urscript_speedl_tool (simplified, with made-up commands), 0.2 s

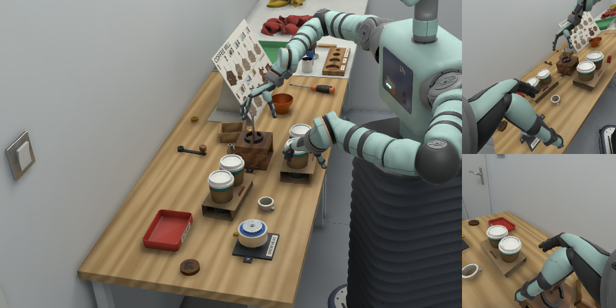R 27 970 1743, -2 87 -50, -100 0 4, 81, tips 12 -11 103, 17 87 105, 3 89 105. L 145 920 1392, 19 94 29, 84 0 -54, 81, tips 12 11 103, 18 -89 104, 3 -90 105. Base. Camera 1182, -3 54 84, 100 6 0

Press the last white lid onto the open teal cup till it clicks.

halt
